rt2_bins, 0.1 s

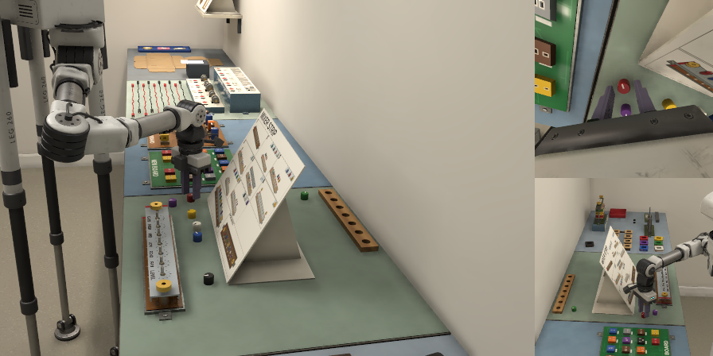R 526 105 27, 0 0 -100, 99 -17 0, 35. Base. Camera 1445 -987 670, -48 79 -39, 84 54 4

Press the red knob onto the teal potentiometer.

0 128 129 126 128 128 128 174 128 128 128
